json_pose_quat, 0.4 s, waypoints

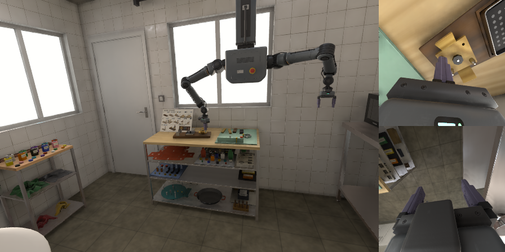R 100 -639 338, 0 0 -100, 0 -100 0, 94. L 157 424 94, -1 0 -100, 59 81 0, 0. Base. Camera -1780 -100 655, 91 33 -25, 33 -94 -7
{"right": {"position": [0.100, -0.639, 0.338], "rotation": [0.001, 1.000, 0.001, 0.001], "gripper": 0.094}, "left": {"position": [0.157, 0.424, 0.094], "rotation": [0.003, -0.310, -0.951, 0.001], "gripper": 0.000}, "base": [0.000, 0.000, 0.000]}

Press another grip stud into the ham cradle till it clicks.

{"left": {"position": [0.152, 0.423, 0.078], "rotation": [0.008, -0.310, -0.951, 0.001]}}
